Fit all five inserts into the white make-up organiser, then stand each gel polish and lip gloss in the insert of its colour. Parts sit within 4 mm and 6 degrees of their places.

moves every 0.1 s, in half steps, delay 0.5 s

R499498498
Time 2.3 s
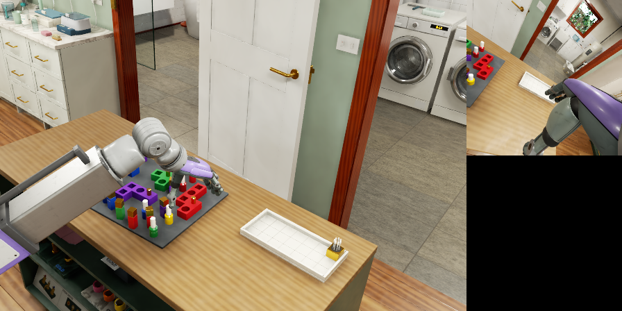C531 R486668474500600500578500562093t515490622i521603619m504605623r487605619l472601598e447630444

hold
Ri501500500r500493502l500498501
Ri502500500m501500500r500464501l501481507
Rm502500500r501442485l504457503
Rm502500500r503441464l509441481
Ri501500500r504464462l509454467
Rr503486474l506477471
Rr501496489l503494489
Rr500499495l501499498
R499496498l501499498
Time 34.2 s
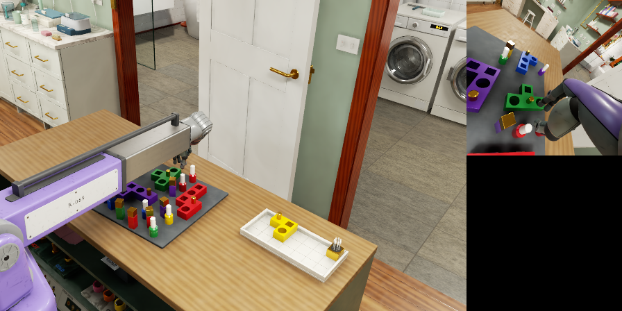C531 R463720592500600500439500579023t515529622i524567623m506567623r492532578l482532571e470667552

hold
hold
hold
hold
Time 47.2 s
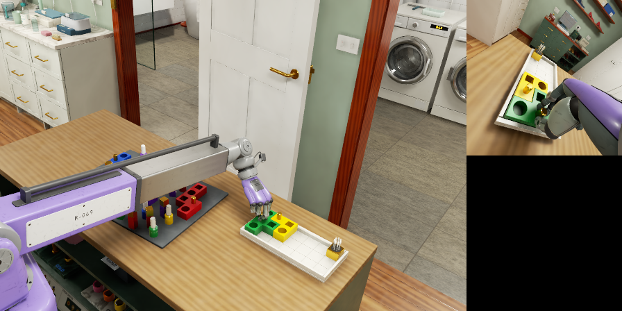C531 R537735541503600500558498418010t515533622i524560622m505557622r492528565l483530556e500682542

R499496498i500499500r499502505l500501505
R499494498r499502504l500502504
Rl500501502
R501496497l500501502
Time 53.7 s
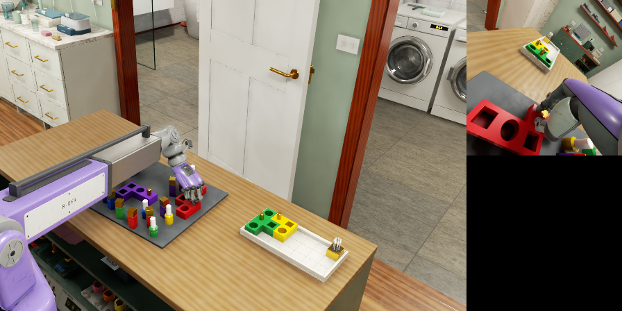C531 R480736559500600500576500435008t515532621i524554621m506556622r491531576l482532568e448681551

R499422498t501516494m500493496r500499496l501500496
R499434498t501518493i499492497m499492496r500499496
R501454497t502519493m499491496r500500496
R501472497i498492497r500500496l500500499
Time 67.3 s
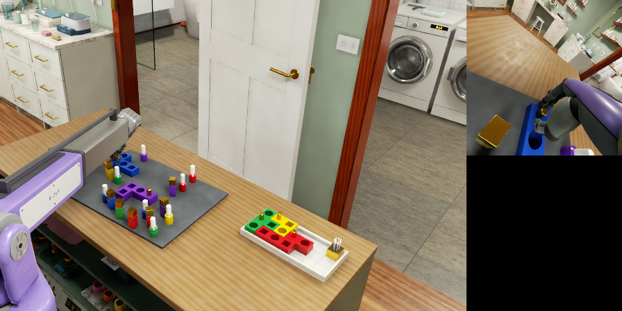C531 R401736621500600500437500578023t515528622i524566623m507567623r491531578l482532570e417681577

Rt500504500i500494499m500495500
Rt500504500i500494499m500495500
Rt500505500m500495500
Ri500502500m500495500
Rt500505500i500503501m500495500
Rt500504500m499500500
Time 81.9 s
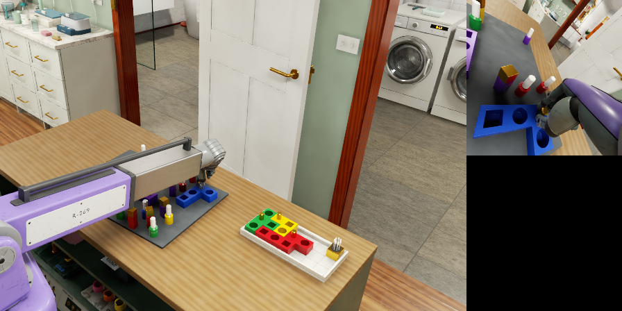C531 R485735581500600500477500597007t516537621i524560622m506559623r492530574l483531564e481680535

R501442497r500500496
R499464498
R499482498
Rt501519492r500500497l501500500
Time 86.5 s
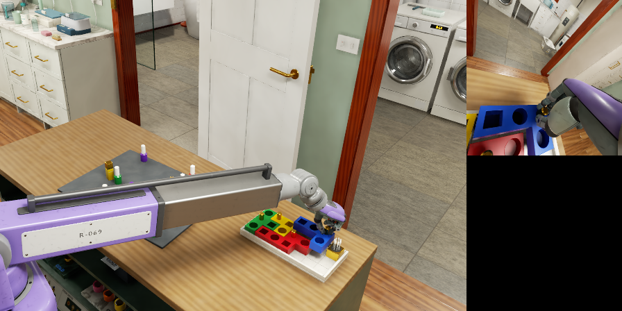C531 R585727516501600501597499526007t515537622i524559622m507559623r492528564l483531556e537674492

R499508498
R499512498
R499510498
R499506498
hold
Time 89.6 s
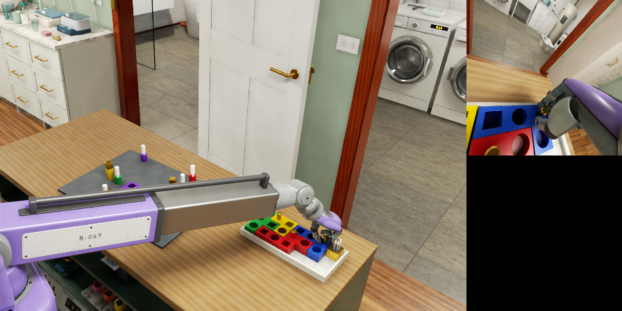C531 R584735515502600501597498523018t515531622i524565623m507564623r492528565l483531556e535681492

Rr500501503
hold
R499496498r500501501l500501502
Rl500501502
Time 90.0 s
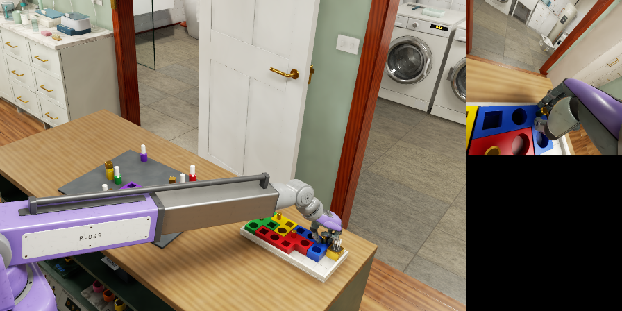C531 R584735515502600501597498523019t515531622i524565623m507565623r491529573l482531565e535681492

R499490498
R499480498
R497462499
R494442502500498500500
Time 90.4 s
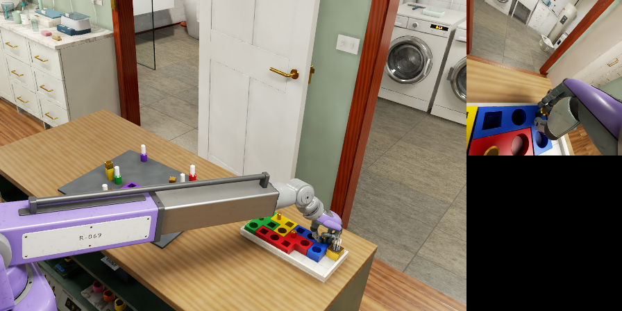C531 R584735515502600501597498523019t515531622i524565623m507565623r491531578l482532569e535681492

R477436508500490500500
R447450518500480500500
R424470527499470498500
R408486532497464499500
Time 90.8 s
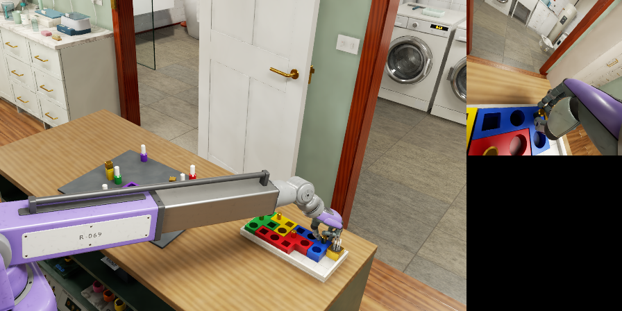C531 R584731515502600501597498523019t515531622i524565623m507565623r491531578l482532570e535677492

R402496534498460501500
R402498534501460502500
R402498534501460502500
R401500535501460502500
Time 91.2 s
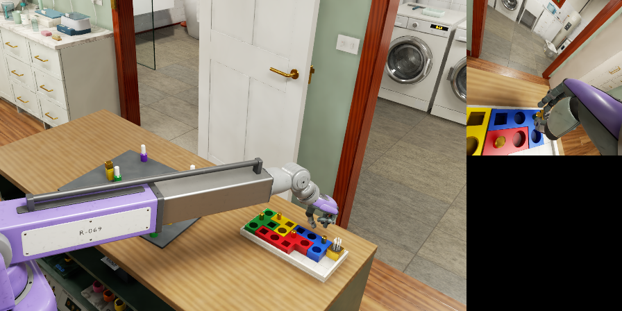C531 R575721519502600501593498536019t515531622i524565623m507565623r491531578l482532570e527669492

R401500535498460501500
R402500534498460501500
R402498534501460502500
R402498534501460502500
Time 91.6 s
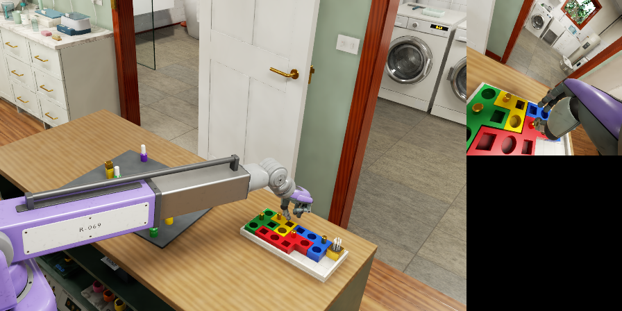C531 R554720526502600501579498561019t515531622i524565623m507565623r491531578l482532570e513668492

R402498534499460503500
R402500534499460503500
R401500535501460502500
R401498535501460502500
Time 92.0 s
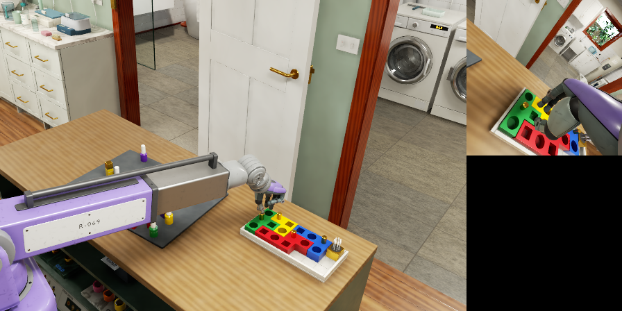C531 R534720534502600500559498581019t515531622i524565623m507565623r491531578l482532570e500668493

R401498535499460503500
R402498537499460503500
R403498535500460500500
R402498534500460500500
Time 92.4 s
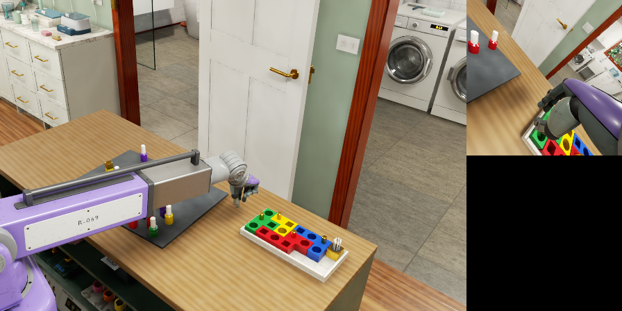C531 R514721541502600500533499594019t515531622i524565623m507565623r491531578l482532570e488668497

R402498534499460503500
R403500535499460503500
R403500535499460503500
R402498534499462503500
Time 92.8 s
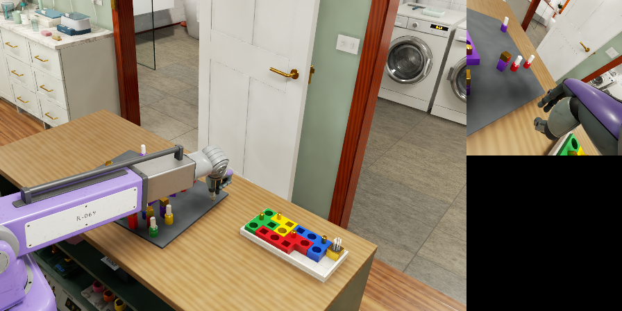C531 R493720549502600500505500600019t515531622i524565623m507565623r491531578l482532570e477667502

R402498534499462503500
R403498535501460502500
R407498533501462502500
R415498530499464503500
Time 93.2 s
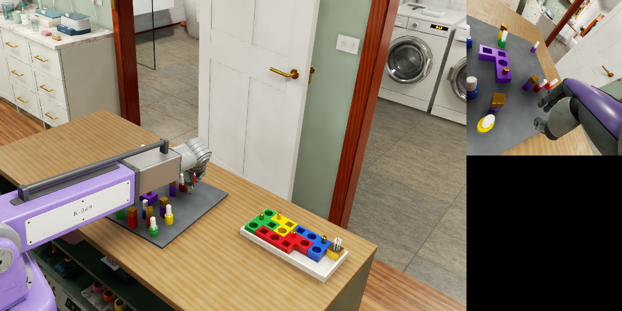C531 R472721556501600500477500597019t515531622i524565623m507565623r491531578l482532570e467667510

R432498524499472503500
R455498515501480502500
R476498507
R489498502500496500500
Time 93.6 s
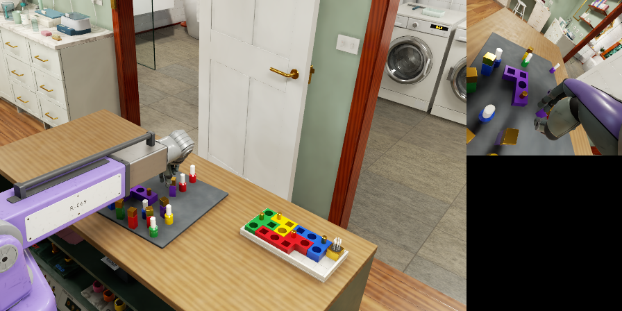C531 R452721564501600500451500587019t515531622i524565623m507565623r491531578l482532570e456667520

hold
hold
hold
hold
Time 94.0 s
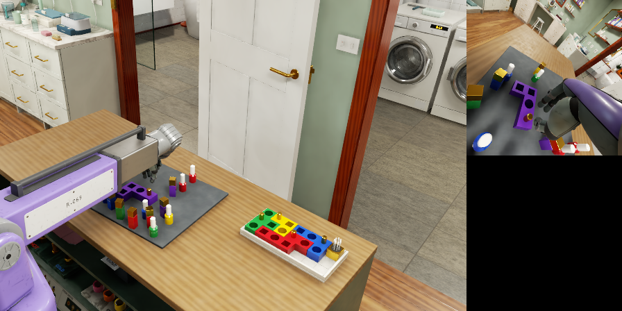C531 R442721568500600500438500578019t515531622i524565623m507565623r491531578l482532570e450668526

R502508496t500498500i500502500m500502500
R502520496501500502500t500497500
R502538496
R501550494
R499550496
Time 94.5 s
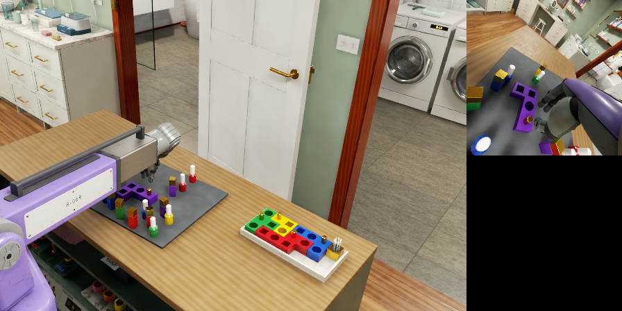C531 R441721568501600500437500578019t515531622i524565623m507565623r491531578l482532570e450668526

R501542497
R499530498
R501520497
R501508497
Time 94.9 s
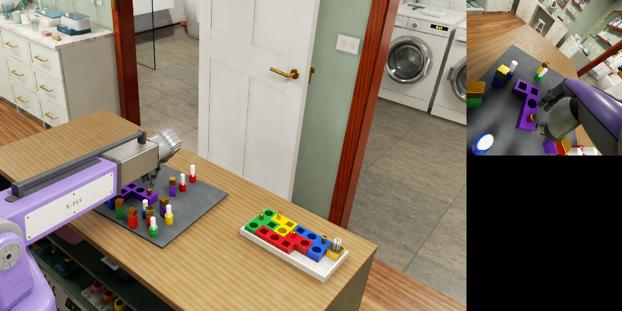C531 R442728568500600500437500578024t515528622i524567623m507567623r491531578l482532570e450674526

hold
hold
Rt500504500i500498500m500497500
Rt500506500i500496500m500495500
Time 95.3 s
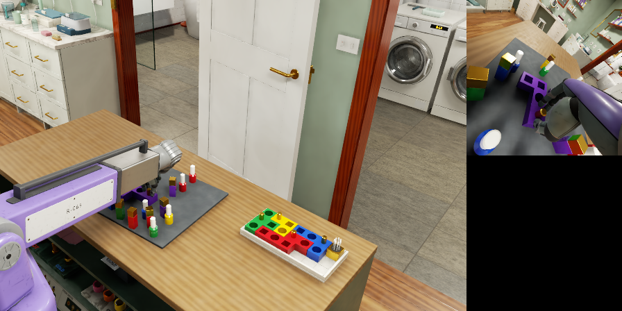C531 R441736568500600500437500578024t515528622i524567623m507567623r491531578l482532570e450680526

Rt500501500
Ri500496499m500495500
Ri500496499m500495500
hold
Ri500500501m500501500
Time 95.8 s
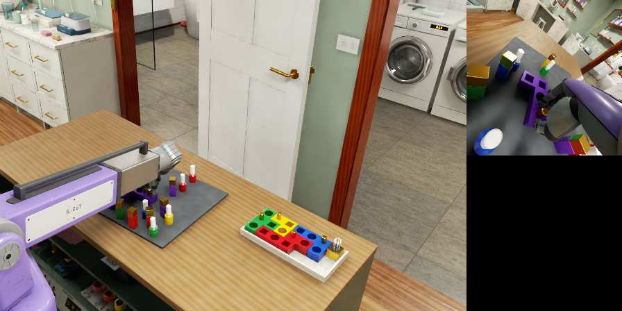C531 R442736567500600500437500578020t515529622i524565623m507564623r491531578l482532570e451680526

hold
Ri499499500
Ri499497499
Ri500496499
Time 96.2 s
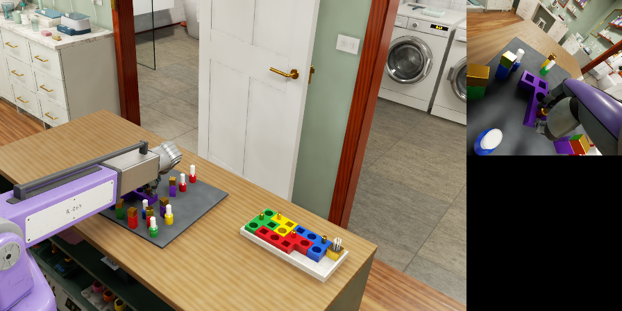C531 R442736568500600500437500578016t515528622i524560622m507559623r491531578l482532570e450680526

Rt500506499i500499500m500499500
Rt501514496i499496499m499495498r500499497l501499498
Rt502521492i498492498m499491496r500499496l501499496
R499492498t502522491i498490497r500499496l502499496
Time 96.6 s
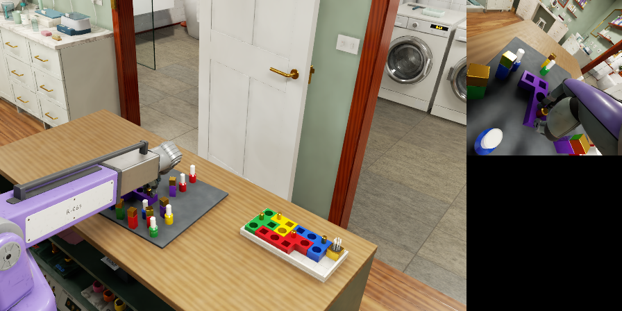C531 R442736567500600500437500578016t515529622i524560622m507560622r491531578l482532570e450681526

R499480498t501515495i499493499m500494498r500499496l502500496
R501460497i499494498m500495498r500499496l502500496
R501438497i499492498r500499496l501499496
R501424497t502512496i498491497m500493497r500499496l500499496
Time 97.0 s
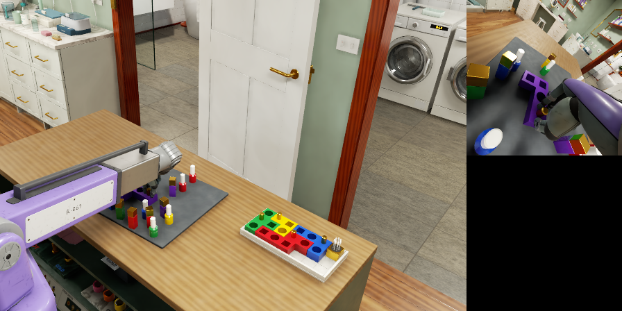C531 R442736567500600500437500578014t515531622i524561622m506560622r491531576l482532568e450681526

R501422497t502514495i498490497m500492497r500499496l500499496
R501434497t502516494m499491497r500499496
R499454498t502517493i498490497r500499496l501501498
R499474498i498489497m499491496r500500496
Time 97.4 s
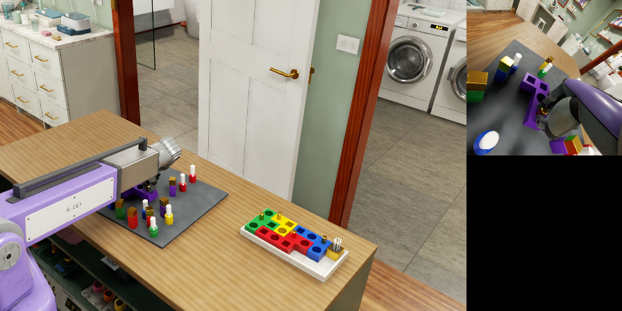C531 R442728567500600500437500578008t515536620i524559622m506558622r492530572l484531562e450674526

Rl500501499
R501496497
Rt503517493r500500497
hold
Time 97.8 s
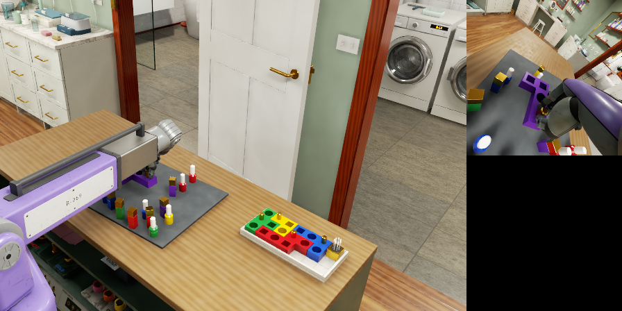C531 R442715567500600500437500578007t515536621i524559622m506556622r492528568l483530558e450663526

R501498497500502500500
R506494494500504500500
R512492492500508500500
R521492488501516502500
